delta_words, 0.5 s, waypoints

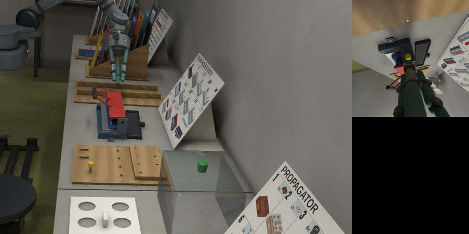R -172 626 2035, 12 71 -70, 79 35 50, 25. Base. Camera 742, 4 35 93, 99 -12 0

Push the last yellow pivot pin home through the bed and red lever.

R up 13 tipaway 0 B500500500
